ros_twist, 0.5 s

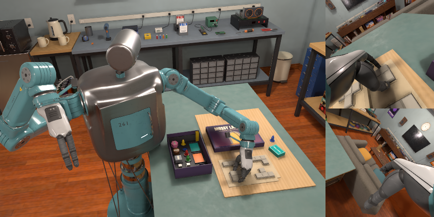R 489 -287 474, 0 0 -100, 100 0 0, 96, tips 15 -12 123, 21 106 124, 4 106 125. L 495 352 29, -15 -23 -96, -94 33 6, 32, tips 15 -14 124, 15 -78 125, 6 -45 63. Base. Camera 1099 -266 958, -76 34 -56, 44 89 -6

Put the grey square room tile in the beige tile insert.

right_twist: {linear: {x: 0.000, y: 0.000, z: 0.000}, angular: {x: 0.00, y: 0.00, z: 0.00}}
right_gripper: {position: 0.096}
right_thumb: {thumb_x: 0.000, thumb_y: 0.000, thumb_z: 0.000}
right_index: {index_x: 0.000, index_y: 0.000, index_z: 0.000}
right_middle: {middle_x: 0.000, middle_y: 0.000, middle_z: 0.000}
left_twist: {linear: {x: -0.003, y: -0.003, z: -0.007}, angular: {x: 0.06, y: -0.15, z: 0.00}}
left_gripper: {position: 0.018}
left_thumb: {thumb_x: -0.002, thumb_y: 0.020, thumb_z: 0.002}
left_index: {index_x: -0.002, index_y: -0.019, index_z: 0.002}
left_middle: {middle_x: 0.000, middle_y: 0.000, middle_z: 0.000}
cmd_vel: {linear: {x: 0.000, y: 0.000}, angular: {z: 0.000}}
